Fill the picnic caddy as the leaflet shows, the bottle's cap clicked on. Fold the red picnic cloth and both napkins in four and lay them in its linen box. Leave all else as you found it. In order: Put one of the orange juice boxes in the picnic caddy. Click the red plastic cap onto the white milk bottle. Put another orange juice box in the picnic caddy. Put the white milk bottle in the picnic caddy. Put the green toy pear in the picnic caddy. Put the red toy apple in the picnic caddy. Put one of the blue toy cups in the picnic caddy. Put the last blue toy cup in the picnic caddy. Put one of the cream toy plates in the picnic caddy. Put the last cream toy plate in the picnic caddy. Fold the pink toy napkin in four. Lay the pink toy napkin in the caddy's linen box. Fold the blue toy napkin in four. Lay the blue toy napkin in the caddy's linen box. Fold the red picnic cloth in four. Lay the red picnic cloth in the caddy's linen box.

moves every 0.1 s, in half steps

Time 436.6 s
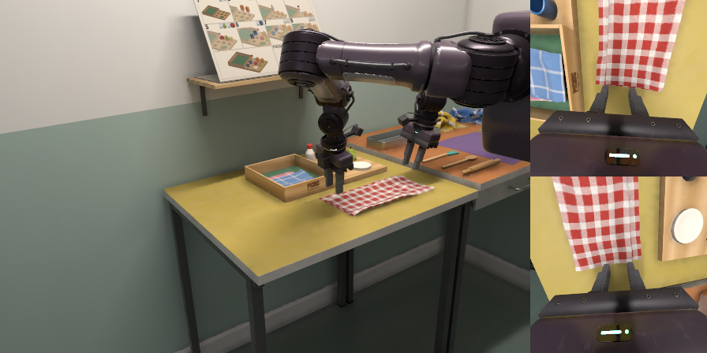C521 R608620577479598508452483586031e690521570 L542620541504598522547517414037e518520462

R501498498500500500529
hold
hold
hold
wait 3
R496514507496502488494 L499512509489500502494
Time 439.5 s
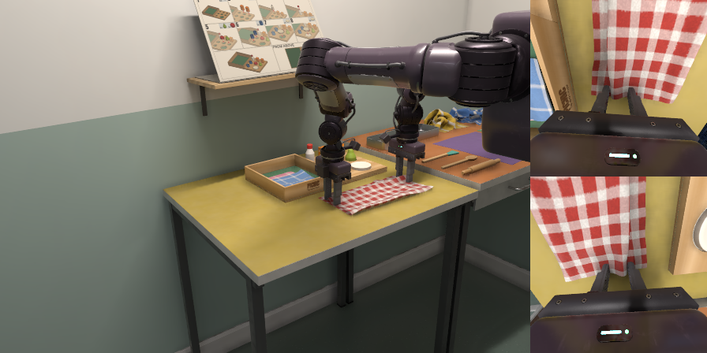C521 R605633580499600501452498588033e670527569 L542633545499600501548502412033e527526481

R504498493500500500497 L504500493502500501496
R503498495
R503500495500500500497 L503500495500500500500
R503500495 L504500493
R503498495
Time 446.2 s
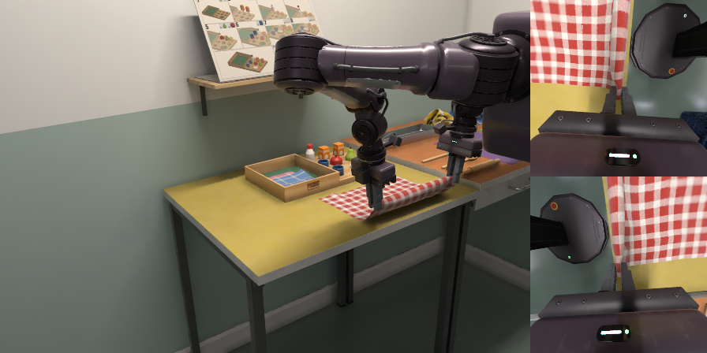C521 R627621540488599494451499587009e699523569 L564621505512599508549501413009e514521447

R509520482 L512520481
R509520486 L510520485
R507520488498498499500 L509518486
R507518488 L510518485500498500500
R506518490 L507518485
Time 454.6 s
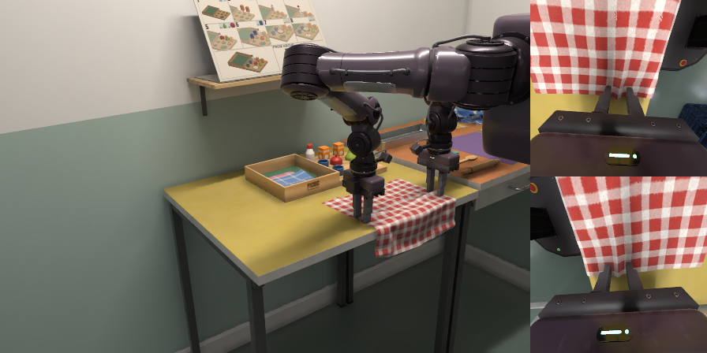C521 R619633551500600500450500586026e680527570 L557633514500600500550500413026e518527464

hold
hold
L499504497500500500490
hold
L501504498500500500510
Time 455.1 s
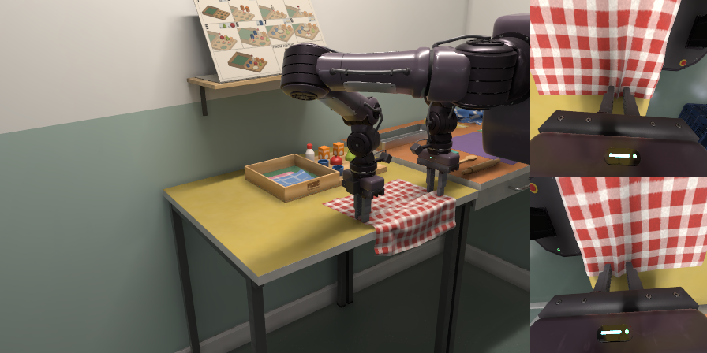C521 R619633551500600500450500586026e680527570 L557633514500600500550500413016e518527463

hold
hold
hold
hold
hold
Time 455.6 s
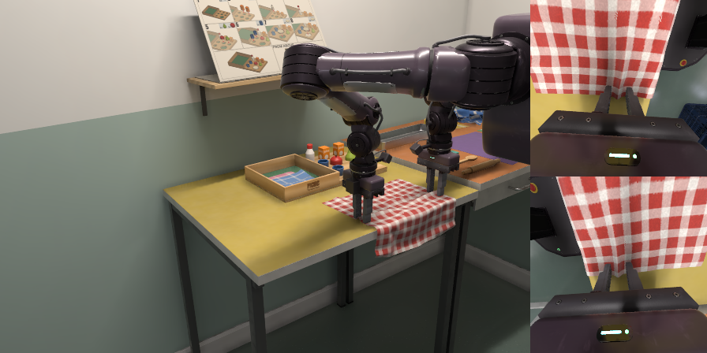C521 R619633551500600500450500586026e680527570 L557633514500600500550500413026e518527464

hold
hold
hold
hold
hold
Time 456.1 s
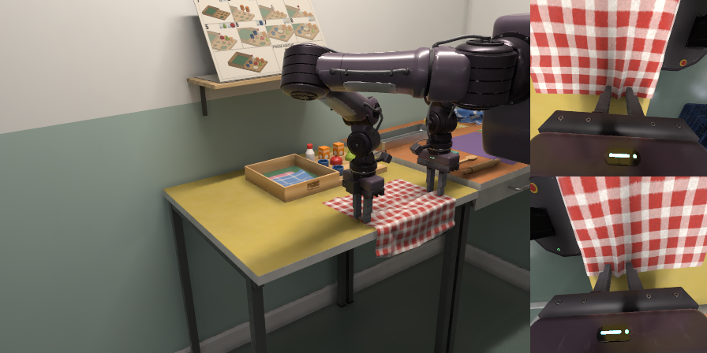C521 R619633551500600500450500586026e680527570 L557633514500600500550500413026e518527464

hold
hold
hold
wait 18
R503502499500500500493 L499504497500498500494
hold
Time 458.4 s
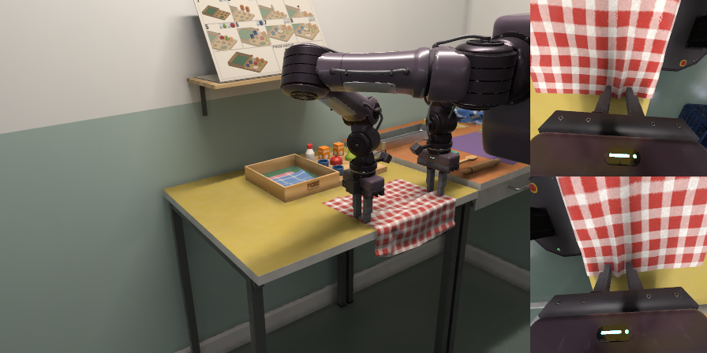C521 R619633551500600500450500586026e680527570 L557633514500600500550500413026e518527463

L502504497500500500500
R501502498500500500504
hold
L499504497
L499504497500500500497
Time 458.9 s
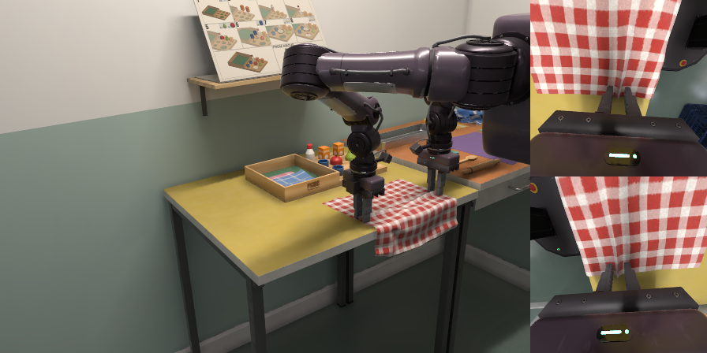C521 R619633551500600500450500586020e680527570 L557633514500600500550500413017e518527463

R503502499500500500497
hold
hold
R501502498500500500509
hold
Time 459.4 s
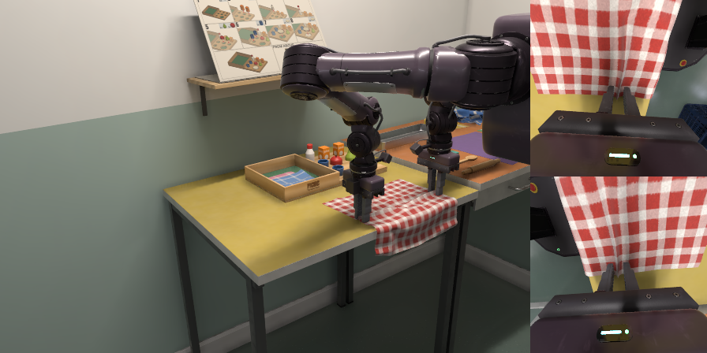C521 R619633551500600500450500586017e680527570 L557633514500600500550500413017e518527463

R501502498500500500496 L501504498500500500496
hold
hold
hold
hold
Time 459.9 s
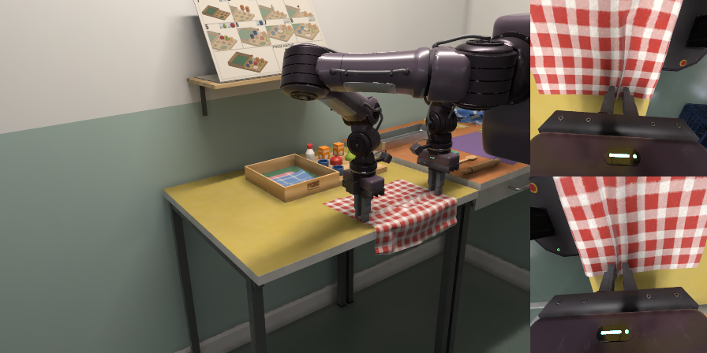C521 R619633551500600500450500586013e680527570 L557633514500600500550500413013e518527463

hold
R503502499500500500493 L499504497500500500493
R503502499500500500493 L499504497500500500493
R501502498500500500495 L501504498500498500495
hold
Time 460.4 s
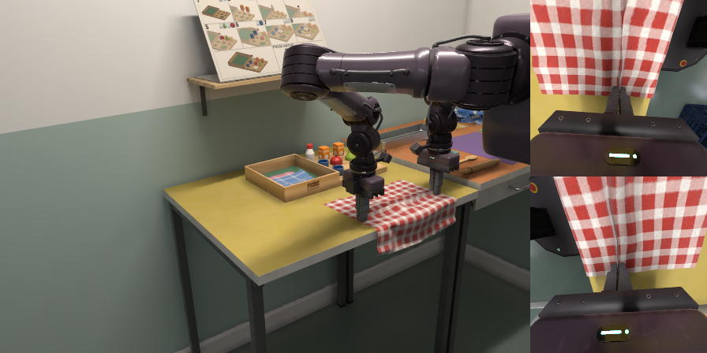C521 R619633551500600500450500586003e680527570 L557633514500600500550500414002e518527463

hold
hold
hold
hold
hold
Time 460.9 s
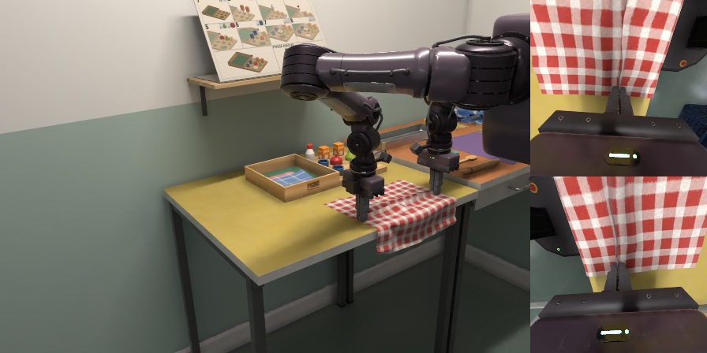C521 R619633551500600500450500586002e680527570 L557633514500600500550500414002e518527463

hold
hold
hold
hold
hold
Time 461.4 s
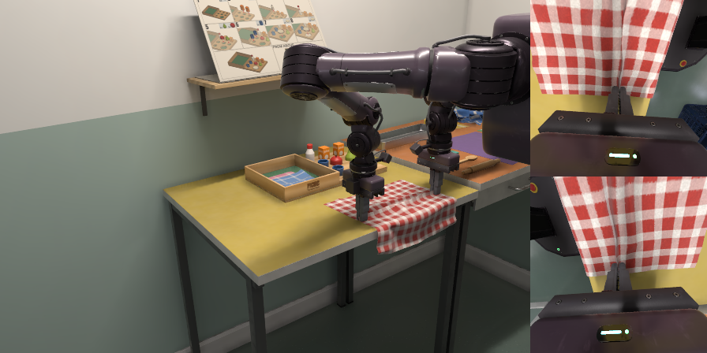C521 R619633551500600500450500586002e680527570 L557633514500600500550500414002e518527463

R503498499 L499500497
R503494499 L499496497
R501492498 L501494498
R501490498 L504490498
R501490498 L502490497
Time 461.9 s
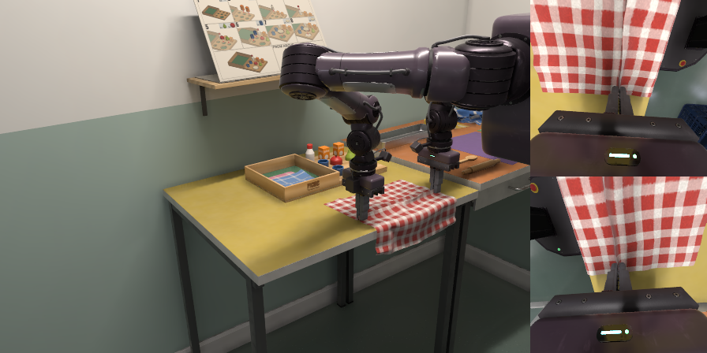C521 R619631551500600500450500586002e680526570 L557632514500600500550500414002e518526463

R501490498 L501488498
R500482500501500503500e506488499 L499480502503500499500e499486497
R500472504500500507500e517482499 L498472503504500498500
R500468504498500506500 L498468503505500496500
R498468506498500506500 L500468504505500496500
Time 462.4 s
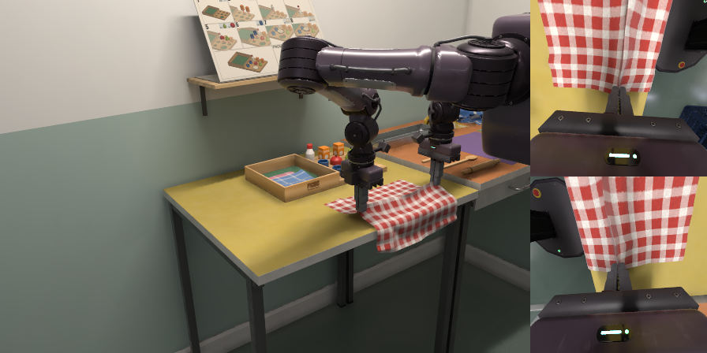C521 R619626552497600500450499586002e684523570 L556626515502600503550501414002e517523459

R500468504498500506500 L498468506504500498500
R498468506501500506500 L497468505504502498500
R497468505501500506500 L497468505505502496500
R498468503498500506500 L498468503507500497500
R498468503498500506500 L498468503507500497500
